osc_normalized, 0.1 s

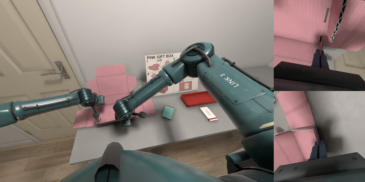R 424 -15 51, 38 -2 -93, -93 1 -38, 3. L 564 144 55, 52 -1 -85, 2 100 0, 2. Base. Head -11 43. Camera 110 -16 555, 72 -14 -68, -20 -98 0

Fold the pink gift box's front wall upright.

[0.021, 0.001, 0.007, 0.004, 0.107, -0.001, 0.99, -0.005, 0.000, -0.001, -0.003, -0.029, -0.002, 0.99, 0.000, 0.000, 0.000, 0.000, 0.000]
